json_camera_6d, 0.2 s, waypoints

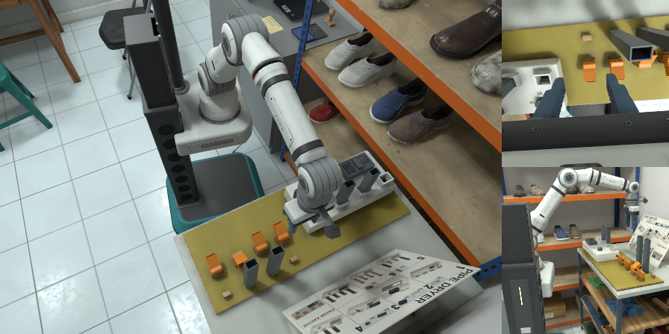R 131 141 845, -1 54 84, -89 38 -26, 52. Base. Camera 1044, 2 -53 -84
{"arm": {"position": [0.131, 0.141, 0.845], "rotation": [0.454, 0.753, -0.476, -0.891, 0.376, -0.255], "gripper": 0.052}, "base": [0.000, 0.000, 0.000]}

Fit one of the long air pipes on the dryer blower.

{"arm": {"position": [0.097, 0.168, 0.829], "rotation": [0.454, 0.753, -0.477, -0.891, 0.373, -0.259], "gripper": 0.052}, "base": [0.000, 0.000, 0.000]}
